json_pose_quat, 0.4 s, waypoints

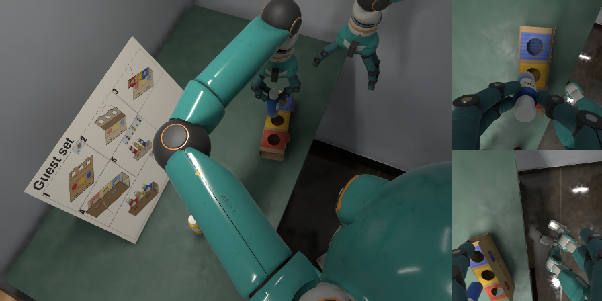R 425 -222 156, 0 0 -100, -89 -45 0, 126, tips 0 -75 145, 12 73 147, -12 74 147. L 479 -42 157, -1 0 -100, -73 -68 1, 21, tips 0 19 144, 12 -15 145, -12 -22 147. Base. Camera 138 277 828, 39 -18 -90, -57 -82 -8
{"right": {"position": [0.425, -0.222, 0.156], "rotation": [0.002, -0.851, 0.526, -0.001], "gripper": 0.126, "thumb": [0.000, -0.075, 0.145], "index": [0.012, 0.073, 0.147], "middle": [-0.012, 0.074, 0.147]}, "left": {"position": [0.479, -0.042, 0.157], "rotation": [0.001, 0.917, -0.398, -0.007], "gripper": 0.021, "thumb": [0.000, 0.019, 0.144], "index": [0.012, -0.015, 0.145], "middle": [-0.012, -0.022, 0.147]}, "base": [0.000, 0.000, 0.000]}

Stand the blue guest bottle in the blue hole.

{"right": {"position": [0.425, -0.222, 0.155], "thumb": [0.000, -0.074, 0.145], "index": [0.012, 0.074, 0.147]}, "left": {"position": [0.505, -0.093, 0.146], "rotation": [0.001, 0.917, -0.399, -0.001], "gripper": 0.006, "thumb": [0.000, 0.007, 0.140], "index": [0.012, -0.013, 0.145], "middle": [-0.012, -0.007, 0.142]}}
